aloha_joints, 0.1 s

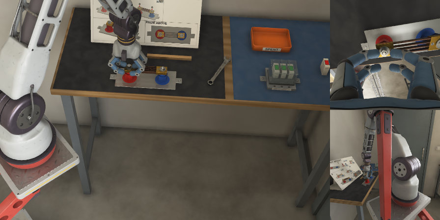R joints -11 29 125 0 26 60, 697 82 911, 0 0 -100, 65 -76 0, 19, tips 19 -18 131, 18 18 130, -18 17 130, -18 -17 130. Torso joints 452. Base. Camera 66 -836 2095, 41 46 -78, 77 -63 3
[-0.187, 0.505, 2.183, -0.005, 0.450, 1.056, 0.15, 0.019, -0.018, 0.131, 0.018, 0.018, 0.130, -0.018, 0.017, 0.130, -0.018, -0.017, 0.130, 0.452, 0.000, 0.000, 0.000]

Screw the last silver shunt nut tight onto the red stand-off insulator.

[-0.173, 0.514, 2.163, 0.000, 0.460, 0.539, 0.15, 0.019, -0.017, 0.131, 0.018, 0.017, 0.130, -0.018, 0.016, 0.130, -0.018, -0.017, 0.130, 0.452, 0.000, 0.000, 0.000]
